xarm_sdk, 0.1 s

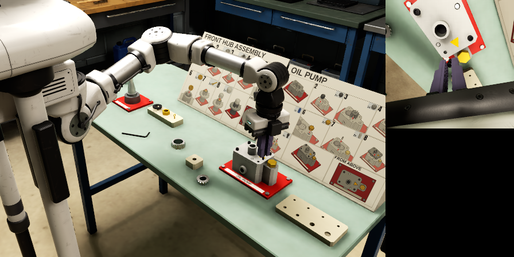R 647 -320 120, 1 0 -100, 92 -38 1, 8. Base. Camera -131 -783 717, 62 59 -51, 69 -72 1
arm.set_servo_cartesian([647.2, -320.3, 120.3, 179.6, 0.1, 67.5])
arm.set_gripper_position(65)
base.move(0.0, 0.0, 0.0)

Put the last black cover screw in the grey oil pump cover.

arm.set_servo_cartesian([648.1, -307.3, 115.3, 179.6, 0.1, 72.5])
arm.set_gripper_position(2)
base.move(0.1, -0.1, 0.0)
